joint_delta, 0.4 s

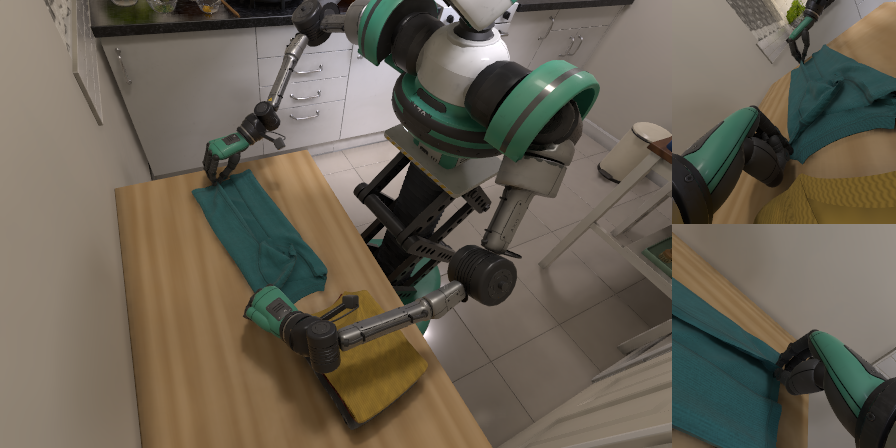R joints 29 76 -57 115 -13 -32 91, 510 -289 810, 42 6 -90, 90 8 43, 0, tips 19 44 122, 22 56 125, 5 47 126, -13 47 122, -27 49 110. L joints 40 24 -25 67 89 -70 -77, 564 114 793, 9 -36 -93, -20 91 -37, 0, tips 21 -44 80, 19 -40 121, 6 -44 75, -10 -40 66, -22 -39 59. Torso joints 250. Base. Camera 687 429 1485, -43 -49 -76, -83 55 11

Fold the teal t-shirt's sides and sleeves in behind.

R464490517496413487569500t499515493i498491496m499498497r500505500l499505500 L500499500497500500498500t500500500i499499500m500500500r500500500l500499500 B500500500
